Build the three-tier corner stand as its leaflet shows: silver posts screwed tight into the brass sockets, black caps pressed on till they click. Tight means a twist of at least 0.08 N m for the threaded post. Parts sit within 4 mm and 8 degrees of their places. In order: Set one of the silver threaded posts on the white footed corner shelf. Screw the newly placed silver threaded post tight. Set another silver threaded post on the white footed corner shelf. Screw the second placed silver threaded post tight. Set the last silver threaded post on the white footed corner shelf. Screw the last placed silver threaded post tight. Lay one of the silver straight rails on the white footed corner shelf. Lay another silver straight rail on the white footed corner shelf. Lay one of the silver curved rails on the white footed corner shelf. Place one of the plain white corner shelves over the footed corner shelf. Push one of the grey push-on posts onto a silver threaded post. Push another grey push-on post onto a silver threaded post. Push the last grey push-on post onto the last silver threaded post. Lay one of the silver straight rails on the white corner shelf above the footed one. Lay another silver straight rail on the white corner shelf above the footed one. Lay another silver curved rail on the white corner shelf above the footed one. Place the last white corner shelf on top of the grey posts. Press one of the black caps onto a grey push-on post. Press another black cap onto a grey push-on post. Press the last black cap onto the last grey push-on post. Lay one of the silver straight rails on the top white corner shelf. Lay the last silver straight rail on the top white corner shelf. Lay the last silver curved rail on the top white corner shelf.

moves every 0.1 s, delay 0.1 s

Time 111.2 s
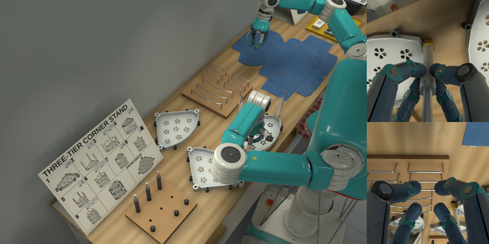C551 R579767583482595475519478404025t500481623i519500623m500519623r481500623e659732599 L563784463500600500477500403011t500512623i512500623m500488624r488500623e532726397

L500500500500471500500t500503500i503500500m500497500r497500500
L500499499500456500500
L500499499499449500500e501495500
L501499500499447500500m500498500r499500500
L501498500500448500500t500501500i501500500r499500500
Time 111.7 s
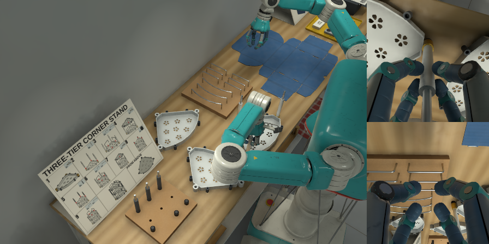C551 R579767583482595475519478404025t500481623i519500623m500519623r481500623e659732599 L563784463500600500545500411018t500516623i515500623m500485624r484500623e532725397

L501498500500448500500i501500500r499500500
L501498499500448500500r499500500
L501499500500448500500t500501500i501500500r499500500e500494499
L500499500500448500500
L500499499499448500500
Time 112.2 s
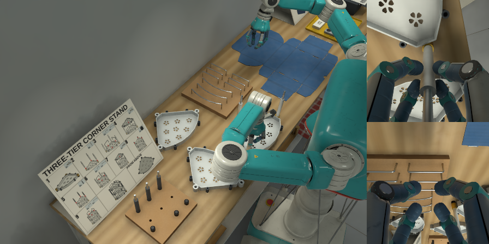C551 R579766583482595475519478404025t500481623i519500623m500519623r481500623e659731599 L563784463500600500599500488020t500517623i516500623m500483624r483500623e532724398

L501499499499448499500
L501498500500448499500
L501498500500448500500e501495501
L501499499499448500500
L501499499499448500500
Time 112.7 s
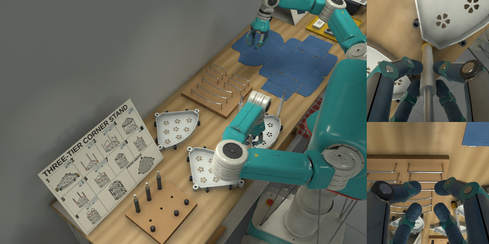C551 R579767583482595475519478404025t500481623i519500623m500519623r481500623e659732599 L563784463500600500565500576020t500517623i517500623m500483624r483500623e532722398

L500499500500448500500
L500499500500448500500e501496501
L501499499499448500500
L501498500499448500500
L501498500500448500500
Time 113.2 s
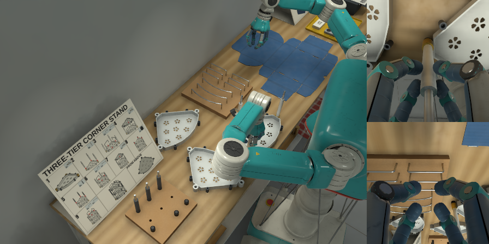C551 R579766583482595475519478404025t500481623i519500623m500519623r481500623e659731599 L563784463500600500472500596020t500517623i517500623m500483624r483500623e532720398

L501499500500448500500e501495501
L501499499500448500500
L501499499499448500500
L501499499499448500500
L500498500500448500500e501494500
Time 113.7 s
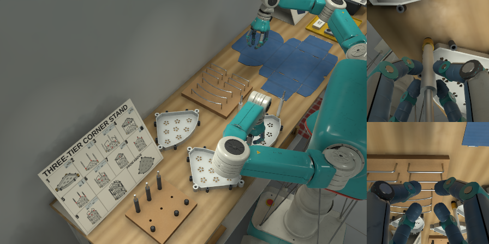C551 R579767583482595475519478404025t500481623i519500623m500519623r481500623e659731599 L563784463500600500405500530020t500517623i517500623m500483624r483500623e533719398

L501498500500452500500
L501499500500470500500
L501499500500489499500
hold
hold
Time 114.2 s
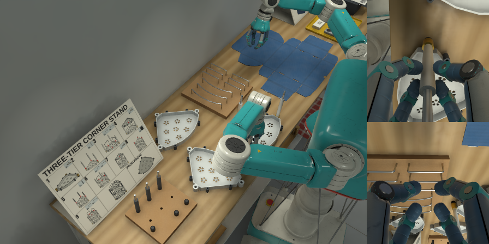C551 R579767583482595475519478404025t500481623i519500623m500519623r481500623e659732599 L563784463500600500403500474020t500517623i517500623m500483624r483500623e533717398

L501499499500502501500t500497501i497500501m500505500r504500500
L501499499500503501500t500496500i496500500m500506499r505500500
L501499500500503500500t500495500i495500500m500506499r505500500
L500499500500504500500t500495500i494500500r506500500
L500499499500506500500t500499500i499500500m500502500r502500500
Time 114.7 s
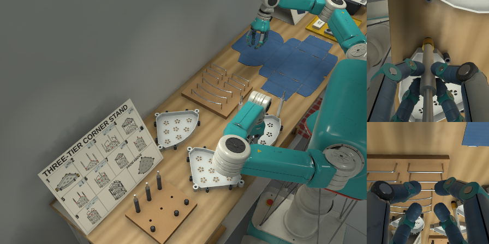C551 R579767583482595475519478404025t500481623i519500623m500519623r481500623e659732599 L563784463500600500402500478014t500514623i514500623m500487624r486500624e533717398

L501499499500510500500t500493496i490500494m500512494r511500494
L501499500500526500500t500487492i481500487m500522487r520500487
L501499500500543500500t500485490i478500485m500524484r523500484
L501498499501551500500t500486491i479500487m500522485r522500486
L501498499501552501500m500522485
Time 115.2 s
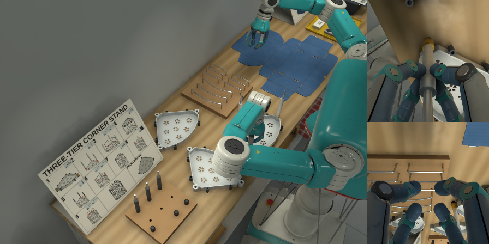C551 R579767583482595475519478404025t500481623i519500623m500519623r481500623e659732599 L563784463500600500404501527010t500512622i512500622m500488623r488500623e533718398

L500498500501552501500i479500487m500523485r522500486e500500500
L500498500500552501500t500486491r522500485
L500498500500552500500t500485491i477500485m500524484r524500484
L501498500501553500500t500484490m500525483r524500483
L501498500501553500500
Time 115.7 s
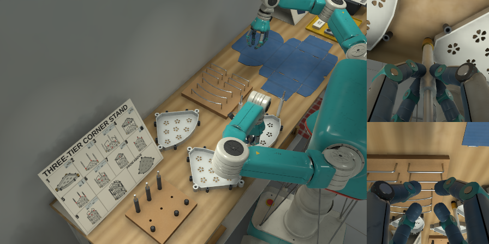C551 R579767583482595475519478404025t500481623i519500623m500519623r481500623e659731599 L563784463500600499469501595010t500512622i512500622m500489623r488500623e532720398

L501498500501552501500
L501498500501552500500
L501498499501553500500
L501499499501553500500e500502499
L501498500500552501500
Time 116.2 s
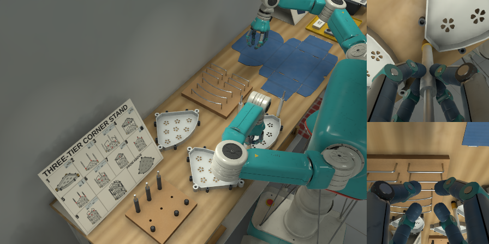C551 R579767583482595475519478404025t500481623i519500623m500519623r481500623e659731599 L563784463500600500563500578010t500512622i512500622m500489623r488500623e532723398

L501498500500552501500
L501499500501552500500
L501499500501552500500
L501498500500553500500
L501499500500552500500e500499500
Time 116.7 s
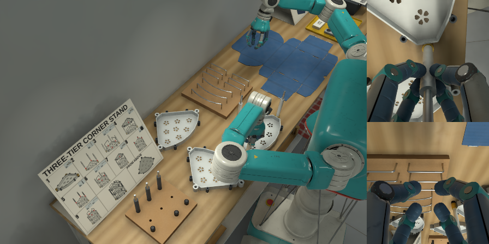C551 R579766583482595475519478404025t500481623i519500623m500519623r481500623e659731599 L563784463500600500600500491010t500512622i512500622m500489623r488500623e532724398

L501499500501552500500
L501499499501553500500
L501499499500552500500
L501499500500552501500
L501499500500552500500
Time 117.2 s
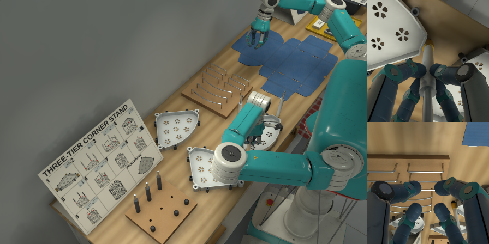C551 R579766583482595475519478404025t500481623i519500623m500519623r481500623e659732599 L563784463500600500548500412010t500512622i512500622m500489623r488500623e532725397

L501499499501553500500
L501499499501549500500
L501499499500530501500
L501499500500511501500
L501499500500502500500
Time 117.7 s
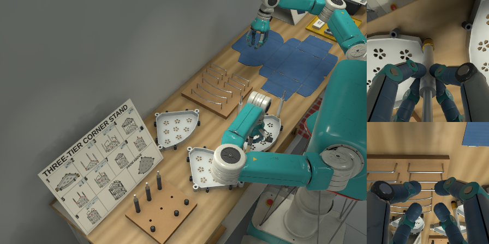C551 R579767583482595475519478404025t500481623i519500623m500519623r481500623e659732599 L563785463500600500474500404010t500512622i512500622m500489623r488500623e532727397

hold
Lt500488493i482500489m500520488r519500489
L501499499500498500500t500496498i493500497m500507497r507500497
L501499499500496500500t500501500i501500500m500499500r499500500
L501499500500492500500t500502500i502500500m500498500r498500500e500495501
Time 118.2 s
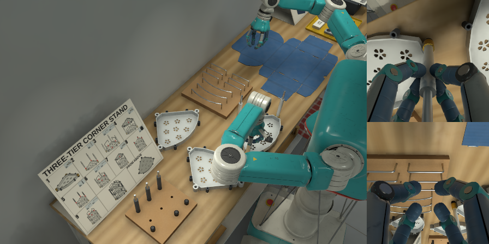C551 R579767583482595475519478404025t500481623i519500623m500519623r481500623e659732599 L563784463500600500475500403011t500513622i512500623m500488623r488500623e532727397

L501499500500486500500t500503500i503500500m500497500r498500500
L501499499499471500500
L501499499499456500500
L500499500500449500500t500499500r499500499
L500499500500448500500
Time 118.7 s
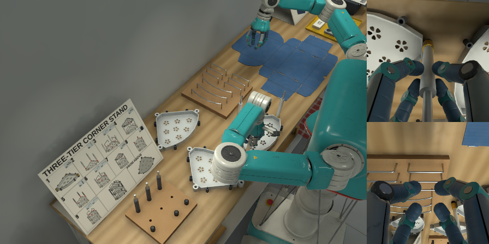C551 R579767583482595475519478404025t500481623i519500623m500519623r481500623e659732599 L563785463500600500527500404018t500516623i515500623m500485623r485500623e532725398

L501499499500448500500t500501500i501500500m500498500r498500500e500498499
L501498500500448500500
L501498500500448500500
L501499500500448499500i501500500e501496501
L500499499500448499500
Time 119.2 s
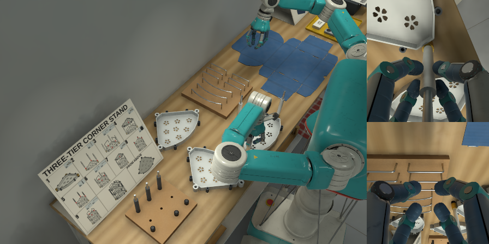C551 R579767583482595475519478404025t500481623i519500623m500519623r481500623e659731599 L563785463500600500595500469020t500517623i516500623m500483623r484500623e532725398

L500498499499448500500
L501499499499448500500
L501499500500448500500
L501499500500448500500e500495499
L501498499500448500500
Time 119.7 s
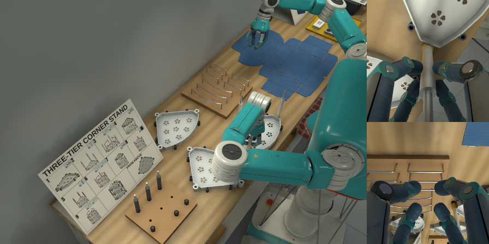C551 R579767583482595475519478404025t500481623i519500623m500519623r481500623e659731599 L563785463500600500579500562020t500517623i517500623m500483623r483500623e532723398

L501498500499448500500
L501499500499448499500
L500499499500448500500e501495500
L500499499500448500500
L501498500500448500500
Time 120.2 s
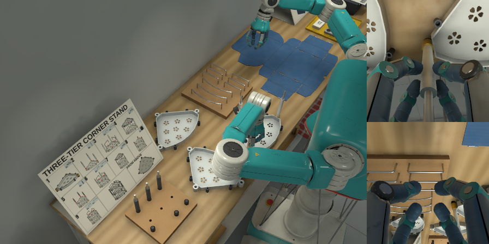C551 R579767583482595475519478404025t500481623i519500623m500519623r481500623e659732599 L563785463500600500492500600020t500517623i517500623m500483623r483500623e532721398

L501499500499448500500
L501499500499448500500
L501499500500448500500e500495499
L501498499500448500500
L501498499499447500500
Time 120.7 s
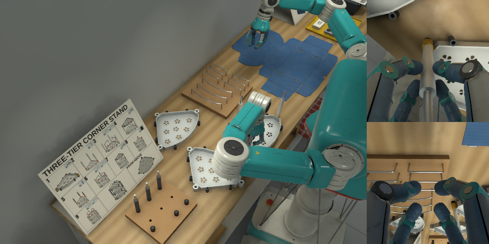C551 R579766583482595475519478404025t500481623i519500623m500519623r481500623e659732599 L563785463500600500413500549020t500517623i517500623m500483623r483500623e533720398

L501499500499448499500
L500499500500452500500e501496501
L500499499500470500500
L501499499500489500500
L501499500
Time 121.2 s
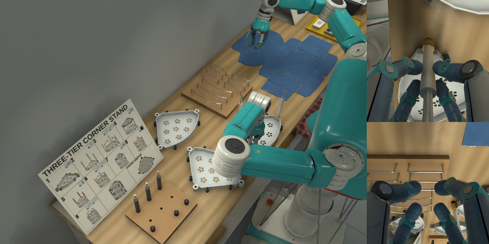C551 R579766583482595475519478404025t500481623i519500623m500519623r481500623e659731599 L563785463500600500403500475020t500517623i517500623m500483623r483500623e533718398

hold
hold
hold
L501498500500501500500t500496500i496500500m500506499r505500500
L501498500500503500500
L500499499500504500500t500496501m500505500r505500500
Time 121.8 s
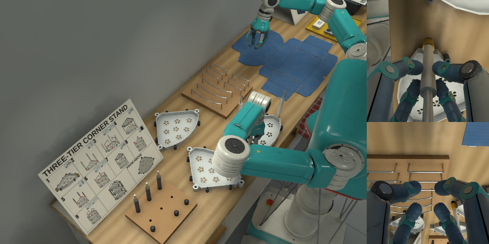C551 R579767583482595475519478404025t500481623i519500623m500519623r481500623e659731599 L563785463500600500403500475019t500516623i516500623m500484623r484500623e533718398

L500499499500504500500t500501500i495500500m500505500r505500500
L501499499500505500500t500499500i499500500m500502500r502500499
L501499499500510500500t500494497i492500496m500509495r510500495
L501500499500526500500t500489494i485500491m500516490r517500490
L501499500501543500500t500487492i481500488m500519487r521500487
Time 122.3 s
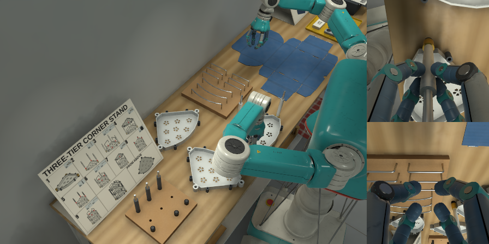C551 R579767583482595475519478404025t500481623i519500623m500519623r481500623e659731599 L563784463500600500400500492012t500513623i513500623m500488623r487500624e533718398

L500499500501551501500i482500489
L500499499501552501500t500492496i488500493m500512493r514500492
L501498500500552500500i488500494
L500498500500552500500e500501501
L500499500501552500500
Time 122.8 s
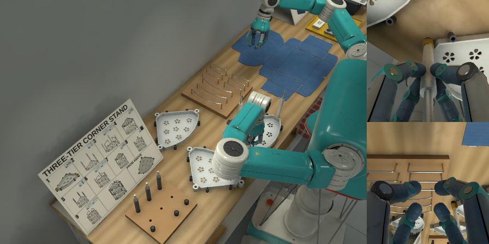C551 R579767583482595475519478404025t500481623i519500623m500519623r481500623e659731599 L563785463500600499435501576011t500513622i512500622m500488622r488500623e532721398

L501499500501553501500
L501499500501553501500
L501499500501553500500
L501499500501552500500t500490495i486500492m500514492r515500491
L501499500500552500500t500489494i484500491m500516491r517500490e500501501
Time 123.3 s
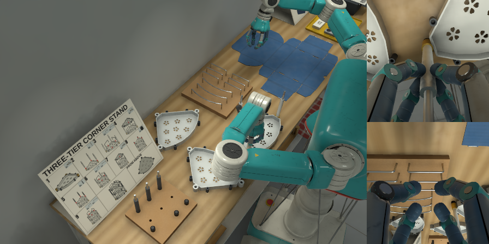C551 R579767583482595475519478404025t500481623i519500623m500519623r481500623e659731599 L563785463500600500528500596011t500513622i513500623m500488622r488500623e532722398

L501499500500552500500t500488493i482500489m500518490r519500489
L501499500501552500500t500490494i485500491m500515492r516500491
L501499500501552500500t500489493i483500490m500517490r518500489
L501499500500553500500t500488494i482500490
L502499500500553501500t500492496i488500494m500512494r513500493
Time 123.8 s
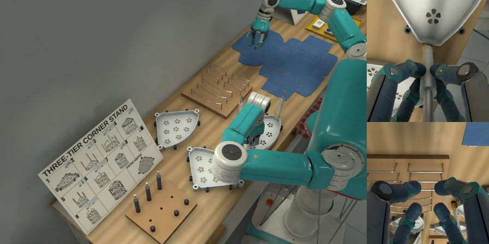C551 R579766583482595475519478404025t500481623i519500623m500519623r481500623e659731599 L563785463500600500595500530011t500513622i512500622m500488622r488500623e532724397

L502499500501552500500t500491495i486500492m500514492r515500491e500501500
L502499500501552500500t500489494i484499491m500516491r517499490
L501499499501552500500t500488493i482499489m500518489r519499488
L501499500500553500500r519499489
L502499500500553501500
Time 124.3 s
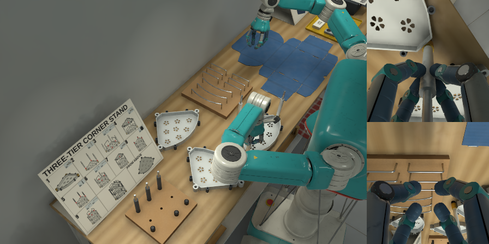C551 R579767583482595475519478404025t500481623i519500623m500519623r481500623e659731599 L563785463500600500584500445011t500512622i512500622m500488623r488500623e532725397

L502499499501552501500i482499489m500517490r518499489
L502499499501553500500
L501499499500553500500e500499501
L501500500500549500500
L501499500500532500500i483499490r518499489
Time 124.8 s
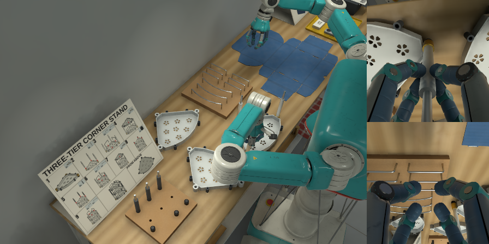C551 R579767583482595475519478404025t500481623i519500623m500519623r481500623e659732599 L563785463500600500492500400011t500512622i512500622m500488622r488500623e532726397

L501499499
hold
hold
R497504495 Lt500494497i491499495m500509495r510499495
R493511491 Lt500501500i499500500m500501500r501500500
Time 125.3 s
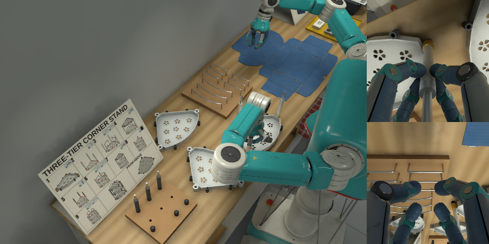C551 R578767583482595475519478404025t500481623i519500623m500519623r481500623e659732599 L563785463500600500474500403011t500512622i512500622m500488622r488500623e532726397

R487520484 L501498499t500502500i501500500m500499500r499500500
R481527479500501500500 L501497500t500503500i503500500m500498500r498500500
R479530476 L501492500t500503500i504500500m500497500r497500500
R480528477500501501500 L501485500t500508500i509500500m500491499r491500499
R485522482 L500479499t500516501i516500501m500483500r482500500
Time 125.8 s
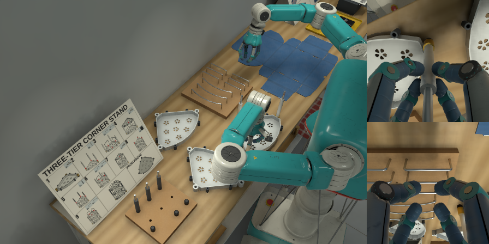C551 R569780572482595475518478404025t500481623i519500623m500519623r481500623e651739598 L563783463500600500473500404018t500516622i515500622m500485623r485500623e532725398

R490514488 L500476499t500523501i523500501m500476500r476500500
R496506494 L500472500500499500500t500527501i528500501m500472501r472500501
R500501498 L498467499500496500500t500528500i530500500m500470500r471500500
L491460495500485500500t500527500i530500500m500470500r471500500
L484458490500472501500i523500499m500477499r478500499e506474482
